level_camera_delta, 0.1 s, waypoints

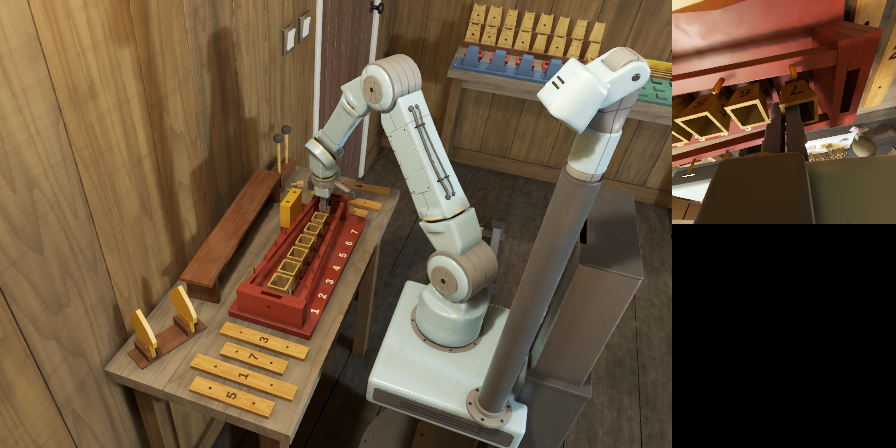R 13 880 1190, 4 99 10, 32 -10 94, 3. Base. Camera 979, 3 62 78, 100 -5 0

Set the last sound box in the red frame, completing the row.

R500513500500500500497 B500500500
